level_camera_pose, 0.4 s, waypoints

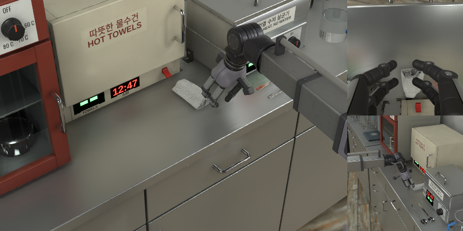R 117 1008 1280, -22 94 26, -79 -2 -61, 26, tips 18 -21 147, 18 21 147, -18 21 147, -18 -21 147. Camera 1908, -1 64 76, 100 1 0
R529752570478594526421498439026t500500500i500500500m500500500r500500500

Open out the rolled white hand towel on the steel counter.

R519753585469595499424475440026
